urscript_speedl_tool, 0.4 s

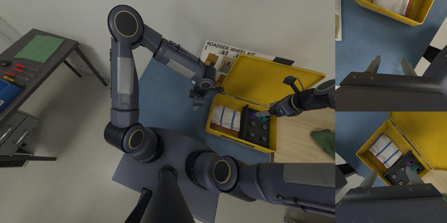R 459 511 227, -10 97 21, 86 -2 51, 84. L 153 598 305, 1 100 0, -13 0 -99, 60. Base. Head 21 67. Camera 786, 0 92 39, 100 0 0

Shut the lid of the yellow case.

speedl(in_tool([0.168, 0.169, -0.128, -0.39, 0.38, 0.93]), a=5) # right
rq_move(0) # right
speedl(in_tool([-0.258, -0.061, -0.014, 0.00, 0.00, -0.50]), a=5) # left
rq_move(116) # left
set_base([0.000, 0.000, 0.000])
set_head([0.00, 0.00])
